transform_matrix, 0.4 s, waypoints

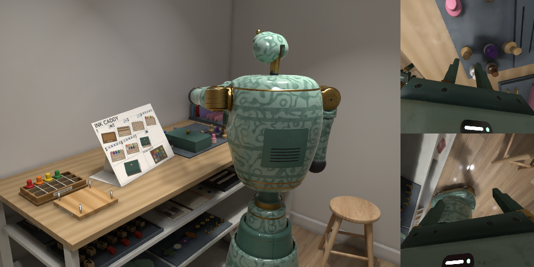R 351 -216 691, 0 0 -100, 0 -100 0, 110. L 579 100 940, 0 0 -100, 97 24 0, 36. Base. Camera -1432 483 1573, 94 -11 -32, -11 -99 2
right matrix: 1.000 0.000 -0.004 0.351 0.000 -1.000 -0.001 -0.216 -0.004 0.001 -1.000 0.691; gripper: 0.110
left matrix: -0.240 0.971 0.002 0.579 0.971 0.240 0.002 0.100 0.002 0.002 -1.000 0.940; gripper: 0.036
base: 0.000 0.000 0.000

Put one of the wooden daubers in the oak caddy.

right matrix: 1.000 0.000 -0.003 0.351 0.000 -1.000 -0.001 -0.216 -0.003 0.001 -1.000 0.691
left matrix: -0.254 0.967 0.001 0.575 0.967 0.254 0.002 0.105 0.001 0.001 -1.000 0.898
